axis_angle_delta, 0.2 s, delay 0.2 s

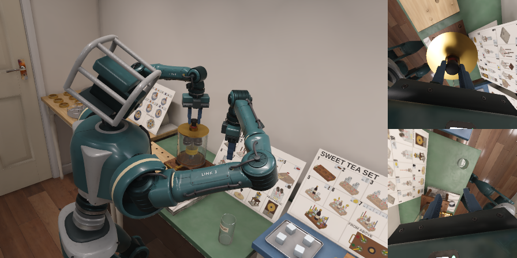R 421 -138 369, 1 0 -100, -74 -67 -1, 52. L 423 130 376, 1 0 -100, 91 -41 1, 30. Base. Camera -192 -808 907, 49 74 -45, 85 -52 7

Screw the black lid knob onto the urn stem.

right position: 0.0 0.0 0.0
left position: 0.0 0.0 -0.3; rotation: 0.02 0.00 -1.00 47.9; gripper: 0.0
